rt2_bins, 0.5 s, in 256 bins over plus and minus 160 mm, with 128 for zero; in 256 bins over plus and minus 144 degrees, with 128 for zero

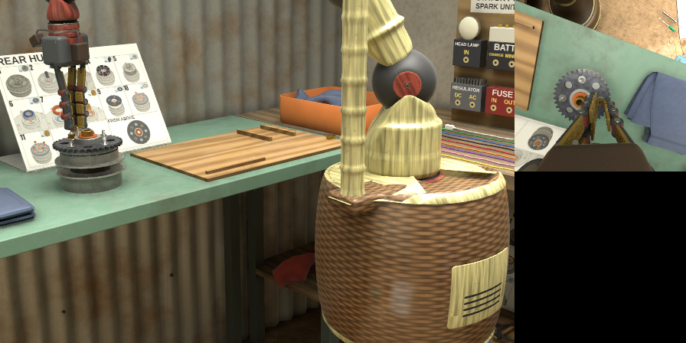R 481 535 999, 0 -1 -100, -46 89 -1, 13. Base. Camera -975 1071 1306, 79 -55 -27, -57 -82 -1

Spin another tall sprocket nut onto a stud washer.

0 128 127 123 128 128 128 236 128 128 128
